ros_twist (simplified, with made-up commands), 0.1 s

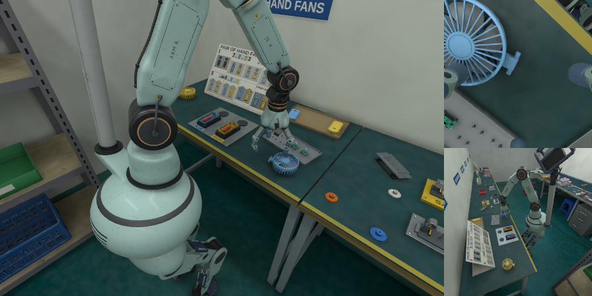R 317 -165 76, 0 1 -100, -16 99 1, 103, tips 0 -59 147, 51 30 147, -51 30 147. Base. Camera -263 -483 572, 56 54 -63, 70 -72 0

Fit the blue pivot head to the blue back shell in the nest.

twist: {linear: {x: -0.006, y: -0.126, z: -0.007}, angular: {x: 0.07, y: 0.01, z: 0.07}}
gripper: {position: 0.103}
thumb: {thumb_x: 0.000, thumb_y: 0.000, thumb_z: 0.000}
index: {index_x: 0.000, index_y: 0.000, index_z: 0.000}
middle: {middle_x: 0.000, middle_y: 0.000, middle_z: 0.000}
cmd_vel: {linear: {x: 0.000, y: 0.000}, angular: {z: 0.00}}
